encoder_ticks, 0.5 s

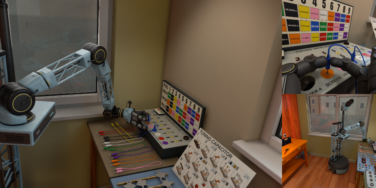R joints -48 65 3 99 63 -85 74, 741 419 881, 97 -24 1, -24 -97 1, 5, tips 0 -16 159, 30 108 170, 0 12 160, -30 95 176. Torso joints 501. Base. Camera 609 -1118 1631, 4 93 -35, 100 -2 8
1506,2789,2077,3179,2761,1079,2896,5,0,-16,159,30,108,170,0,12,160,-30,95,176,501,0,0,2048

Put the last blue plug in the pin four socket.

1507,2796,2076,3174,2759,1079,2898,0,0,-3,149,30,108,170,0,-8,149,-30,95,176,501,0,0,2048
